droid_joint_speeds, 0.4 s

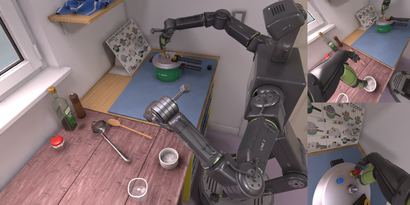R joints 109 34 -113 64 72 -82 88, 651 -339 200, 4 1 -100, 55 -83 1, 11, tips 14 33 124, 24 59 125, 6 60 125, -10 43 56, -22 42 51. L joints 63 81 -32 101 114 -87 1, 400 352 284, -17 -29 -94, -87 50 0, 74, tips 15 -2 124, 23 -91 125, 6 -91 125, -10 -40 66, -21 -39 59. Torso joints 444. Base. Camera 194 870 877, 32 -67 -67, -93 -36 -7

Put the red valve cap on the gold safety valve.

[0.00, 0.01, 0.00, 0.00, 0.00, 0.00, -0.01, 0.99, 0.000, 0.000, 0.000, 0.000, 0.000, 0.000, 0.000, 0.000, 0.000, 0.000, 0.000, 0.000, 0.000, 0.000, 0.000, 0.00, 0.00, 0.00, 0.00, 0.00, 0.00, 0.00, 0.22, 0.000, 0.000, 0.000, 0.000, 0.000, 0.000, 0.000, 0.000, 0.000, 0.000, 0.000, 0.000, 0.000, 0.000, 0.000, 0.000, 0.000, 0.000, 0.000]
